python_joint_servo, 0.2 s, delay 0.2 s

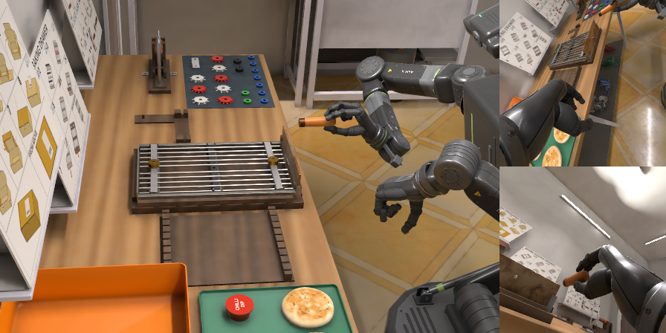R joints 83 53 -109 137 -70 -98 101, 490 -165 921, 100 1 -4, 4 0 100, 18, tips 16 29 125, 24 62 126, 6 63 125, -10 43 56, -22 41 51. L joints 119 77 -74 102 113 -84 -19, 470 341 971, 0 0 -100, -64 77 0, 21, tips 15 -21 124, 15 -72 126, 6 -44 74, -10 -40 66, -21 -39 60. Torso joints 129. Base. Camera 930 1404 1803, -12 -83 -54, -99 11 5
right.servo_j([1.448, 0.927, -1.898, 2.391, -1.220, -1.706, 1.769])
right.gripper.move(0.018)
right.move_thumb(0.016, 0.029, 0.125)
right.move_index(0.024, 0.062, 0.126)
right.move_middle(0.006, 0.063, 0.125)
right.move_ring(-0.010, 0.043, 0.056)
right.move_little(-0.022, 0.041, 0.051)
left.servo_j([2.071, 1.341, -1.288, 1.775, 1.981, -1.460, -0.339])
left.gripper.move(0.021)
left.move_thumb(0.015, -0.021, 0.124)
left.move_index(0.015, -0.072, 0.126)
left.move_middle(0.006, -0.044, 0.074)
left.move_ring(-0.010, -0.040, 0.066)
left.move_little(-0.021, -0.039, 0.060)
torso.move(0.129)
base.move(0.000, 0.000, 0.000)

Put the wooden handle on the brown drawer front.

right.servo_j([1.217, 0.628, -1.742, 2.188, -1.385, -1.695, 1.617])
right.gripper.move(0.003)
right.move_thumb(0.016, 0.041, 0.122)
right.move_index(0.023, 0.055, 0.124)
right.move_middle(0.006, 0.059, 0.123)
right.move_little(-0.021, 0.042, 0.051)
left.servo_j([2.073, 1.341, -1.287, 1.775, 1.982, -1.462, -0.338])
left.gripper.move(0.022)
